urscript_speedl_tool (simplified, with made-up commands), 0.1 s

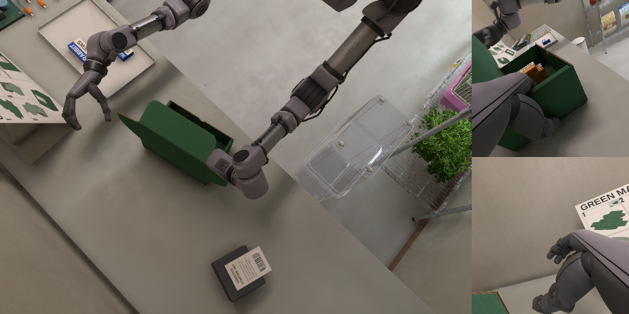R -275 944 385, 34 41 -85, -83 -30 -48, 68, tips 15 6 125, 24 88 125, 5 89 125, -14 88 122, -36 87 110. L 91 1094 324, -1 99 16, 79 11 -60, 3, tips 17 -39 123, 21 -58 125, 5 -56 124, -11 -55 121, -30 -57 109. Base. Camera 1961, 13 95 30, 99 -13 0

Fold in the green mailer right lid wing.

right: speedl(in_tool([0.044, -0.055, 0.070, -0.03, -0.04, 0.02]), a=5)
right: rq_move(77)
right: set_thumb([0.000, 0.000, 0.000])
right: set_index([0.000, 0.000, 0.000])
right: set_middle([0.000, 0.000, 0.000])
right: set_ring([0.000, 0.000, 0.000])
right: set_little([0.000, 0.000, 0.000])
left: speedl(in_tool([0.000, 0.000, 0.000, 0.00, 0.00, 0.00]), a=5)
left: rq_move(255)
left: set_thumb([0.000, 0.000, 0.000])
left: set_index([0.000, 0.000, 0.000])
left: set_middle([0.000, 0.000, 0.000])
left: set_ring([0.000, 0.000, 0.000])
left: set_little([0.000, 0.000, 0.000])
set_base([0.000, 0.000, 0.00])
